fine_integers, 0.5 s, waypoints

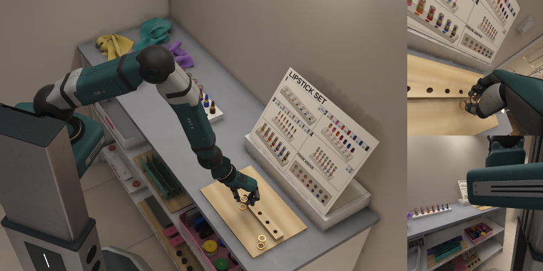R 209 -535 80, 0 0 -100, 24 -97 0, 15, tips 15 32 124, 24 62 125, 6 62 125. Base. Camera -798 -753 1401, 66 24 -71, 35 -94 1
20872,-53525,7970,-31171,-3821,1,1472,1540,3194,12425,2418,6157,12529,586,6173,12520,0,0,0

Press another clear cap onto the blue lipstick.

31551,-46397,9720,-30578,-7380,-40,4,1744,5198,11725,2210,5203,12233,589,5217,12119,36,-3,-2
